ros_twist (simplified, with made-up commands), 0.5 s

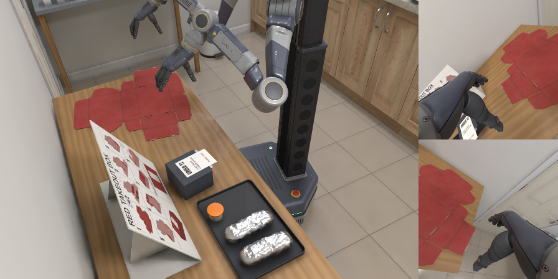R 515 -290 188, 0 0 -100, 100 0 0, 96, tips 15 -12 123, 21 106 124, 4 106 125, -13 107 122, -28 104 102. L 461 210 232, 0 0 -100, -100 0 0, 96, tips 15 12 123, 21 -106 124, 4 -106 125, -13 -107 122, -28 -104 102. Base. Camera 558 1266 916, -13 -73 -67, -97 24 -6

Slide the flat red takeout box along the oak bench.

right_twist: {linear: {x: 0.001, y: 0.000, z: -0.093}, angular: {x: 0.00, y: 0.00, z: 0.00}}
right_gripper: {position: 0.096}
right_thumb: {thumb_x: 0.000, thumb_y: 0.000, thumb_z: 0.000}
right_index: {index_x: 0.000, index_y: 0.000, index_z: 0.000}
right_middle: {middle_x: 0.000, middle_y: 0.000, middle_z: 0.000}
right_ring: {ring_x: 0.000, ring_y: 0.000, ring_z: 0.000}
right_little: {little_x: 0.000, little_y: 0.000, little_z: 0.000}
left_twist: {linear: {x: 0.000, y: -0.001, z: -0.092}, angular: {x: 0.00, y: 0.00, z: 0.00}}
left_gripper: {position: 0.096}
left_thumb: {thumb_x: 0.000, thumb_y: 0.000, thumb_z: 0.000}
left_index: {index_x: 0.000, index_y: 0.000, index_z: 0.000}
left_middle: {middle_x: 0.000, middle_y: 0.000, middle_z: 0.000}
left_ring: {ring_x: 0.000, ring_y: 0.000, ring_z: 0.000}
left_little: {little_x: 0.000, little_y: 0.000, little_z: 0.000}
cmd_vel: {linear: {x: 0.000, y: 0.000}, angular: {z: 0.000}}
